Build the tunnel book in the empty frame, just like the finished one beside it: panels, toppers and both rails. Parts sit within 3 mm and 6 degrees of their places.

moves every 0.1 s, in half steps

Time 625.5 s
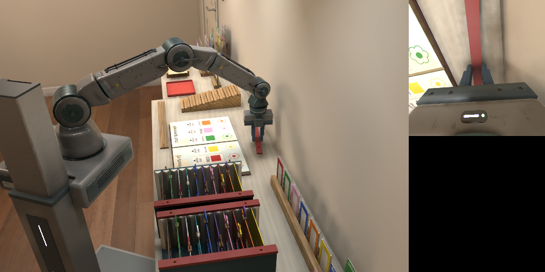C531 R542705581500600500600500500021e472603555

R492418490
R480406480
R467404467
R462402459
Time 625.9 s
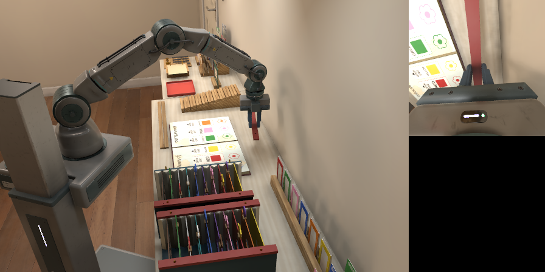C531 R537685576500600500600500500021e466587552

R458404455
R451414447
R445426443500504500500
R451450447500516500500
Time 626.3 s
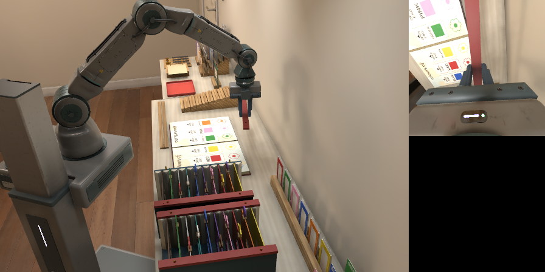C531 R527668565501600500600499497021e454568544

R459472457501528502500
R462488459499534503500
R458494455498536501500
R452496449500538500500
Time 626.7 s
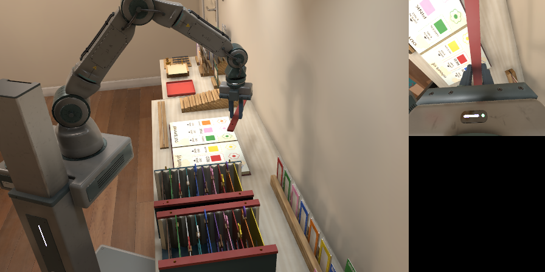C531 R518665555500600500596500472021e447560541

R449498446500538500500
R448500444501538502500
R447500442501538502500
R448500444500538500500
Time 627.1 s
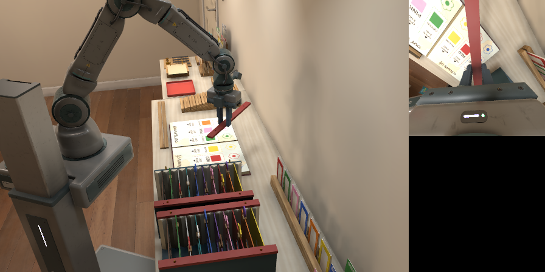C531 R507665543500600500584500445021e439553538

R448498444498538501500
R446498445498538501500
R448500444500538500500
R447500442501536502500
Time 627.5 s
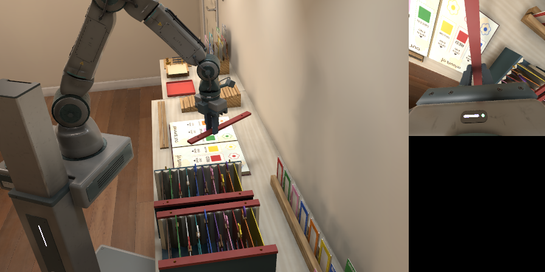C531 R496665531500600500565500424021e432548534

R448500444501536502500
R448500444500538500500
R448500444498538501500
R446498445498538501500
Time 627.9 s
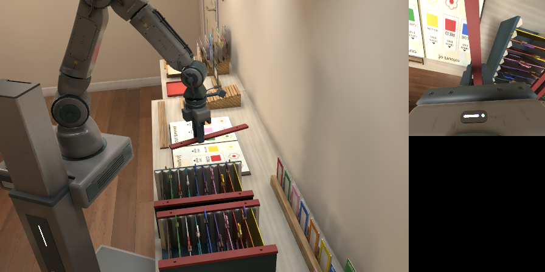C531 R484665518500600500541500409021e425544531

R449500446500538500500
R452500449500536500500
R458502455501534502500
R472510470501522502500
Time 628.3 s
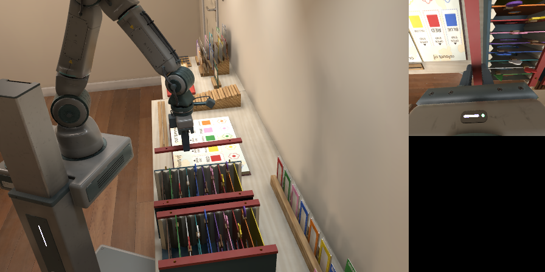C531 R475666508499600501516501401021e420542528

R485518482500508500500
R492514490498502501500
hold
hold
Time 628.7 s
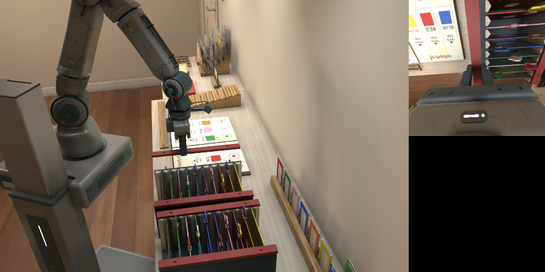C531 R473668506499600500514500401021e421542527

hold
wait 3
R502506493
R503512484499500498500
R504522475
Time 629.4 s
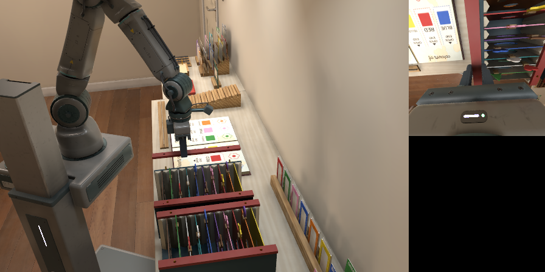C531 R474669505500600500514500401021e423543526

R503528473
R504528482
R501522491
R499512498
